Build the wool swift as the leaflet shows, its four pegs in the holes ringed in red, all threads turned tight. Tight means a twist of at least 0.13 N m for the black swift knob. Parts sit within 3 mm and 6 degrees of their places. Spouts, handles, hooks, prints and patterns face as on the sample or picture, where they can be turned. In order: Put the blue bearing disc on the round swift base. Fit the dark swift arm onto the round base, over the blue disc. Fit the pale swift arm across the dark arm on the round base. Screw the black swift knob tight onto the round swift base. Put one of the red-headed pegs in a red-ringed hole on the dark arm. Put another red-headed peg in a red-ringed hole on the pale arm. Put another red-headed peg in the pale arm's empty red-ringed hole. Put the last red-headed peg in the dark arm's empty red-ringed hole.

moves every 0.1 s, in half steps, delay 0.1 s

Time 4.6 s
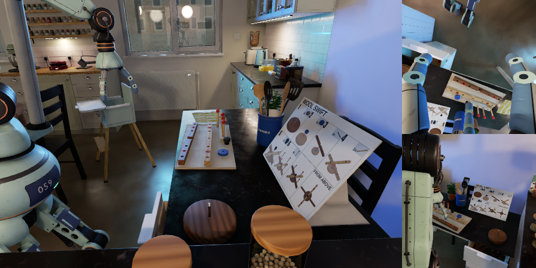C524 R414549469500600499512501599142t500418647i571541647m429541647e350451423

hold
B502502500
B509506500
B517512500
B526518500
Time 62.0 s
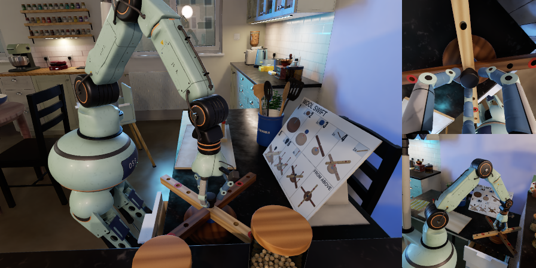C524 R502605378500600500409500459047t500468647i528516646m473516647e459479420

R500498500500388500500m499501500
R498498500500390500500
R500500500500388500500t500501500m501499500
R500500500500390500500
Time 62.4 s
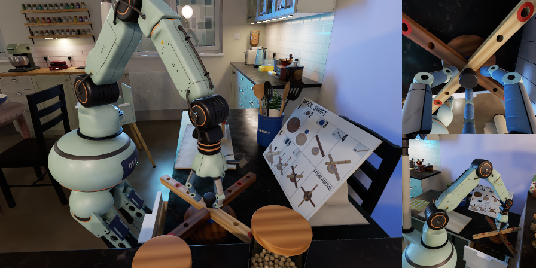C524 R502605379500600500460500409049t500467647i528516646m472517647e459479420

R500500500498388500500
R500500500498388500500
R500500500500388500500
R500502500500390500500
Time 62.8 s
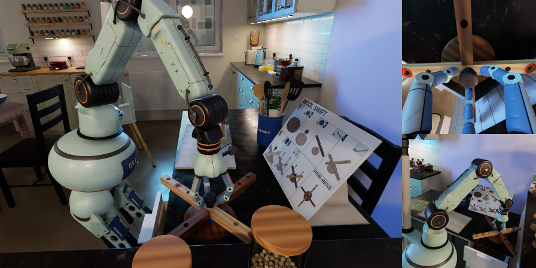C524 R502605379500600499541499409048t500468647i528516646m472516646e459479420

R500500500500388500500
R500500500500388502500
R500500500498390500500
R500500500498388500500
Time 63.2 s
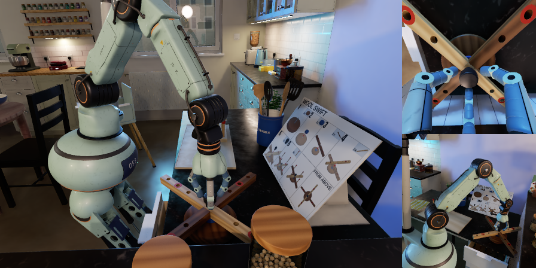C524 R502605379500600500595500468048t500468647i528516646m472516646e459479420

R500500500500386500500
R500500500500388500500
R500500500500390500500
R500500500498388500500
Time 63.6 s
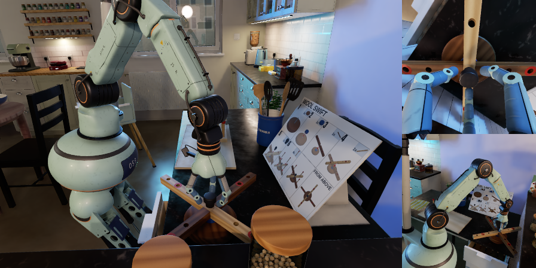C524 R502605379501600500587499549048t500468647i528516646m472516646e459479420

R500500500498388500500
R500500500498390502500
R500500500500390502500
R500500500500388500500
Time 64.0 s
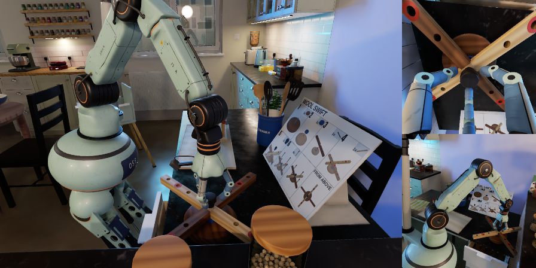C524 R502605379500600500522500597048t500468647i528516646m472516646e459479420

R500500500500392500500
R500500500500406500500
R500500500500430500500t500506500i495498500m505497500
R500500500500460500500t500512500i490495500m510494500
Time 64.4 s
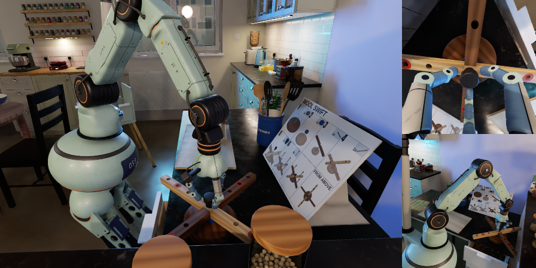C524 R502605379500600501451499587048t500469647i528516646m472516646e459479419

Rt500512500i490495500m510494500
Rt500505500i491495500m506497500
Rt500504498i495497498m505497498
Rt500513494i485491492m515491492
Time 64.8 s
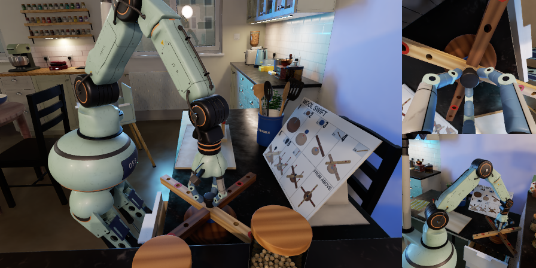C524 R502605379500600501441499581033t500477647i521513648m479512647e459479420

Rt500521489i476486485m524486485
R500500500500506500500t500522489i474485484m526485484
R500500500500528500500
R500500500500556500500
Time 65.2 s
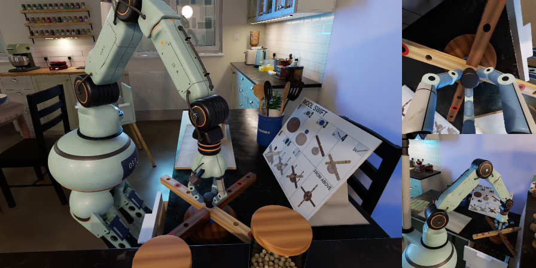C524 R502605379500600501449499586030t500478646i521512646m480511646e459479419

R500500500500584500500
R500500500500604500500
R500500500500610500500
R500500500500610498500
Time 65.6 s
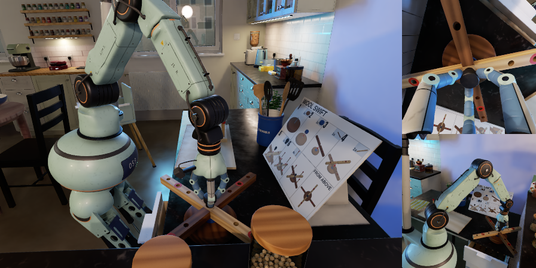C524 R502605378500600500517500598030t500478646i521512646m480511646e459479419

R500500500500612498500
R502500500500614500500
R502500500500612500500
R502500500500610500500
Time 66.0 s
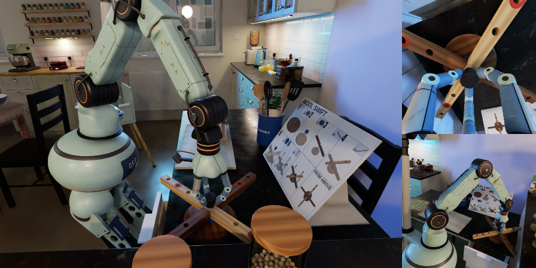C524 R502605379500600500585500553030t500478646i521512646m480511646e459479420

R502500500502610500500
R502500500502612498500
R502500500500612498500
R502500500500614500500
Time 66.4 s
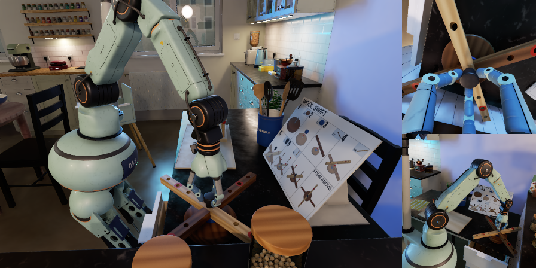C524 R502606379500600500596500473030t500478646i521512646m480511646e459479420

R502500498500612500500
R502500498500612500500
R502500498500612500500
R502500498500614498500
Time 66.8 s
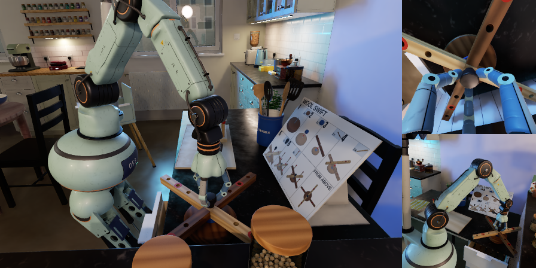C524 R502606379499600500545500411030t500478646i521512646m480511646e459479420

R502500498500612498500
R502500498500610500500
R502500498500614500500
R502500498500612500500
